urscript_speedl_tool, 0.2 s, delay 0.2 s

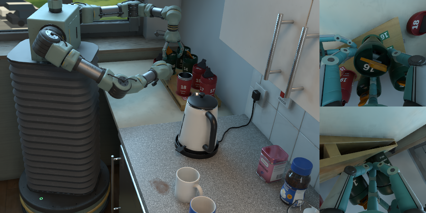R 102 907 1922, 20 45 87, -40 -77 49, 0, tips 0 -8 146, 7 3 147, -6 3 147. L 117 829 1993, 1 100 0, -37 0 93, 78, tips 0 48 146, 43 -25 146, -38 -21 146. Base. Camera 1827, 3 51 86, 100 -6 0

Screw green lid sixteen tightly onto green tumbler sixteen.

speedl(in_tool([-0.001, -0.002, 0.001, 0.00, 0.00, 0.00]), a=5) # right
rq_move(255) # right
set_thumb([0.000, 0.000, 0.000]) # right
set_index([0.000, 0.000, 0.000]) # right
set_middle([0.000, 0.000, 0.000]) # right
speedl(in_tool([-0.002, -0.007, -0.003, 0.03, -0.03, 1.92]), a=5) # left
rq_move(141) # left
set_thumb([0.000, 0.000, 0.000]) # left
set_index([0.000, 0.000, 0.000]) # left
set_middle([0.000, 0.000, 0.000]) # left
set_base([0.000, 0.000, 0.00])
